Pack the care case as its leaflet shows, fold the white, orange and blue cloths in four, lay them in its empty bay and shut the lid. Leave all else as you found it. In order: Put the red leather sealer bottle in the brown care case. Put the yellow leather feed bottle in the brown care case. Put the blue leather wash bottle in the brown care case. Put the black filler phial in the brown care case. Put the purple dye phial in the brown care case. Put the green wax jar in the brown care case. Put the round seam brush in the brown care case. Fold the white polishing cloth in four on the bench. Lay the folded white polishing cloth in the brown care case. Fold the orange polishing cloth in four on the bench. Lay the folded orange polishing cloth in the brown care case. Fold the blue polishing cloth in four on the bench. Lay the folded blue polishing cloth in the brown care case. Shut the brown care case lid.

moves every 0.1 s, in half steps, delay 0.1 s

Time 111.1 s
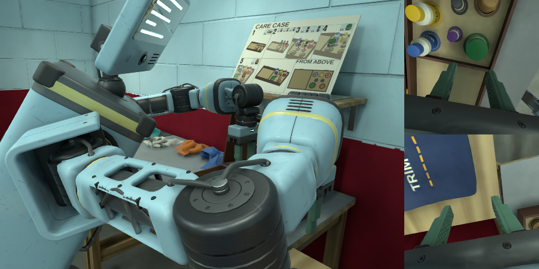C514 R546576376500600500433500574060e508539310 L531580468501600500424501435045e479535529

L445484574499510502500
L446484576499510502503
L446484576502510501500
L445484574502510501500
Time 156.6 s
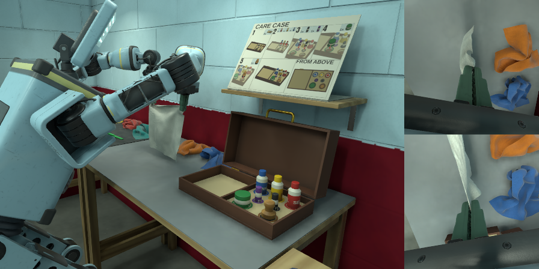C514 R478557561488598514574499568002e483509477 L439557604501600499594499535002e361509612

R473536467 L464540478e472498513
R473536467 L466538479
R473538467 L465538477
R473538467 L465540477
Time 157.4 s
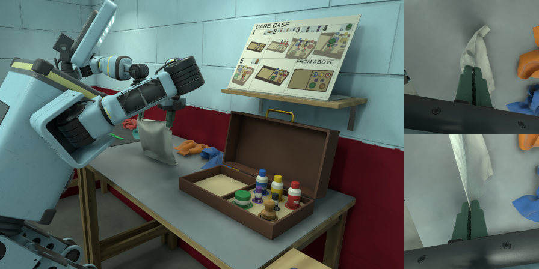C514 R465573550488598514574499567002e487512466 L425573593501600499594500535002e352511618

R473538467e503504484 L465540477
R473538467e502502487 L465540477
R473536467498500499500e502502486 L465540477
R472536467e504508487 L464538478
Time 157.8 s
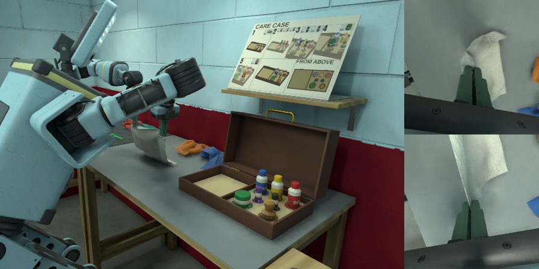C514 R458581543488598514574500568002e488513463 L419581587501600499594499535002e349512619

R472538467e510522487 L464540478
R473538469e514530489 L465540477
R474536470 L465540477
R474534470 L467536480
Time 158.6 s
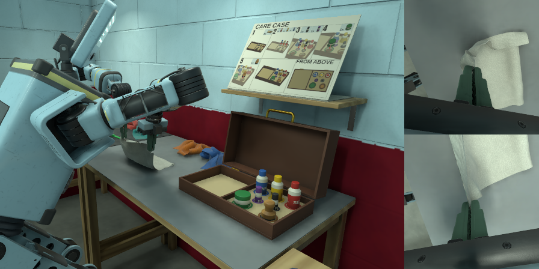C514 R449592535488598514574500568002e490519461 L409592578501600499594500535002e348515621

hold
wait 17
L496502505502500501528
hold
hold
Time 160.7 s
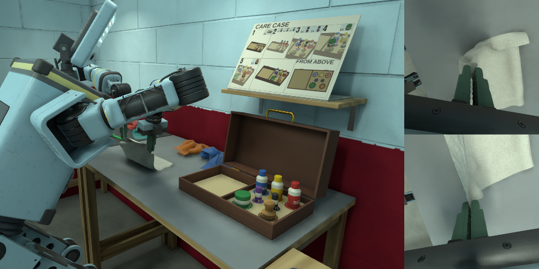C514 R449593534488598513574500568002e490519461 L409592578501600499593500536020e347515621

L498500499
hold
hold
hold
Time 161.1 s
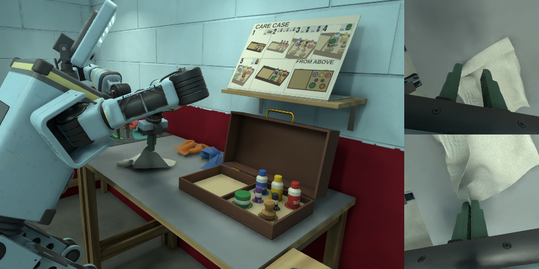C514 R449592534488598513574500568002e490519461 L408592578500600500594500535030e347515621

R500496500 L498498504500506500500
R501490503 L497494507500512500503
R504480506498500499500 L491486514500522500500e481494502
R505472509 L486480520502530501500
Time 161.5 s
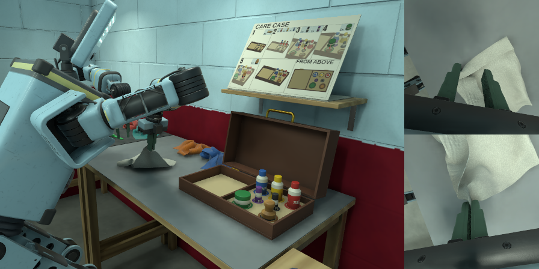C514 R449590535488599513574500567002e490518461 L407591580500600500596500527033e345515622

R504468511498500499500 L483476525502536501500
R504468511 L483476525500538500504
R504468511498500499500 L483476525500536500500
R505468509496500498500 L484476524500536500500
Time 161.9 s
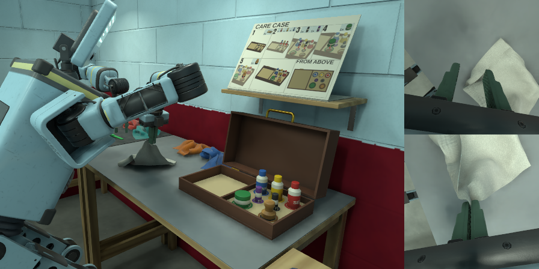C514 R450583537489599511574500567002e489515462 L404586585500600500600500500037e338515623

R505468509 L484476524500536500500
R505466509499498497500 L485476526502536501503
R506468510 L489480523503536499500
R506468510498500499500 L494484522504536495500
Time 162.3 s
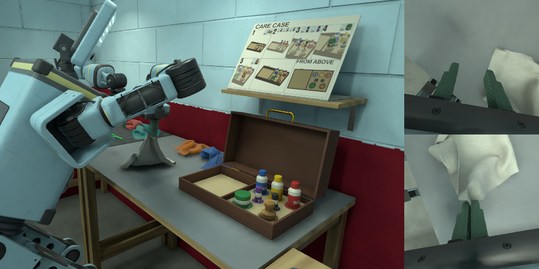C514 R451576539491599510574500568002e488513463 L401581590501600500596499473040e332517625

R506468512498500499500e499502511 L500490522506534492500
R504468511498500499500e503510512 L506494520506534487500
R505468509498500499500e501506512 L509494518507534486500
R505466509499500497500 L509494518509534486500
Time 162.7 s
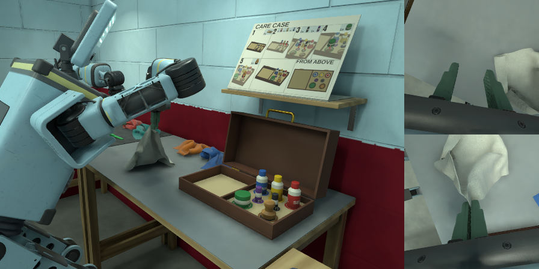C514 R452569541491599509574500567002e488513465 L402579595510599504586494449040e326519626

R505468509499500497500 L509494518508534488500
R506466512498500499500 L509494518506534487503
R506466512498500499500e496496513 L509496518507532486500
R505468509e499504515 L508496520507532486500
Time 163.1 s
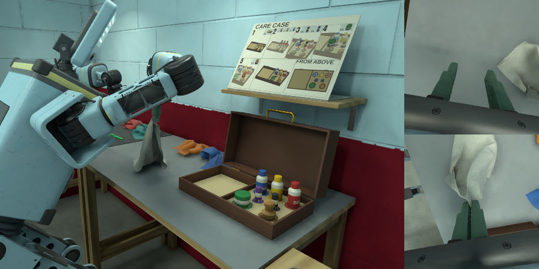C514 R454562544492599508574500567002e486511467 L404578599520598505569489428043e321522626

R505470509499500497500e498500514 L509494518507534486500
R506468512497500496500 L507492517509534486500
R505470513 L507494517508532488500
R507470514498498499500 L507494517506532487500
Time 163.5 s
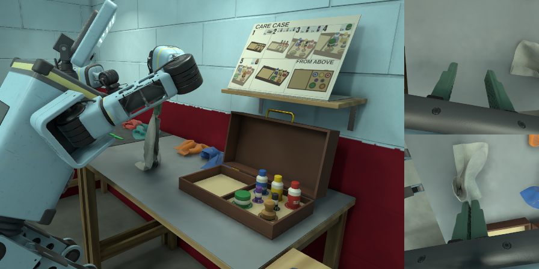C514 R455555546494600507574500567002e485510470 L405577602531595504548488413043e316526627

R507470514496498498500 L510494516507534486500
R506470516495500496500 L508494515507534486500
R507472519495500496500 L507494517506534487500
R508474520495500496500 L507494517506534487500
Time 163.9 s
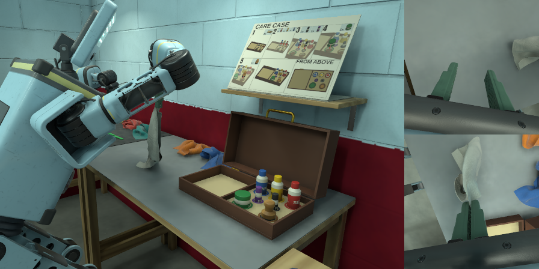C514 R456549549496600503574500568002e482507475 L407575606541591499523488403043e310530627

R507474519495500496500 L508494515509532486500
R507472519495500496500 L507494514509532486500
R507472519495500496500 L507492514507534486500
R506474520495500496500 L507494514506534487500
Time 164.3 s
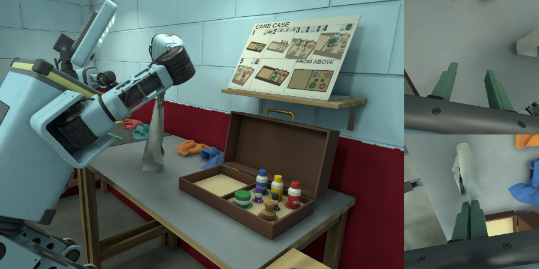C514 R458543554499600500574500567002e478504481 L409574609549587492497493400043e306534627

R506474520495500496500 L507494517508534488500e486504498
R507472519495500496500 L507494514507532486500e486508498
R507472519497500496500 L508494511501530483500e487514498
R507472519497500496500 L510496507496528480500
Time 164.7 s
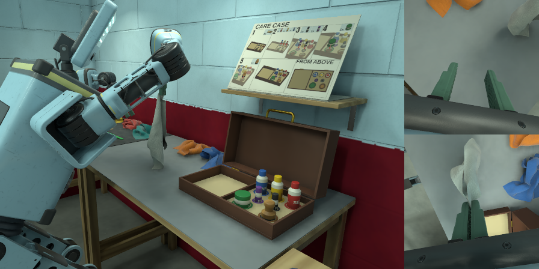C514 R459537558502600497574500567002e474501486 L410573612555582483473498404043e303536626

R508474520495500496500 L513498502491524476500
R508472521495500496500 L512500497488520474500
R506472520495498496500 L512500497484520473500
R507472519496498494500 L513498500484520473500
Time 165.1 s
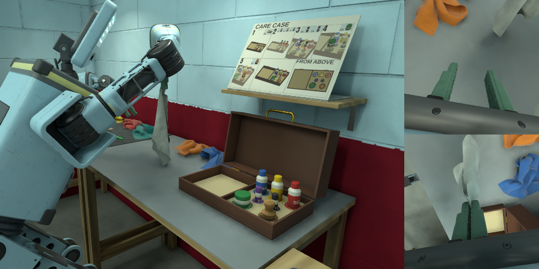C514 R460531562505600494574501567002e468499493 L413572612565568466457497410043e300541626

R507474519496500494500 L512498499484520473500
R507472519495500496500 L512496497484520473500
R507472519495500496500 L512496499484520473500
R507474519495500496500e459486529 L512498499484518473500
